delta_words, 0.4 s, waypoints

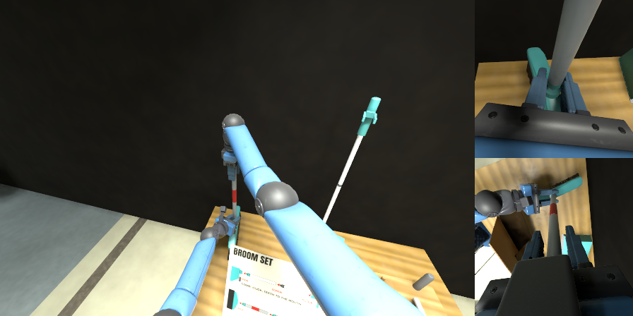R -14 490 595, 0 100 0, 34 0 94, 37. L -11 782 598, 45 47 76, 86 1 -51, 25. Base. Head 0 34. Camera 926, 0 57 82, 100 0 0

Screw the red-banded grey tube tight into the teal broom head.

R right 0 tipaway 0 close 37 L right 0 tipaway 0 close 24 B500500500 E501500
